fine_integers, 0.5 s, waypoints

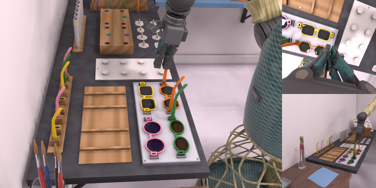R 513 -84 104, 14 0 -99, -1 -100 0, 4. Camera 695 738 640, -11 -77 -63, -99 9 6
51340,-8415,10353,31300,-87,2138,384

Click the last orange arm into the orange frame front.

51281,-8477,8272,31385,-225,2089,1
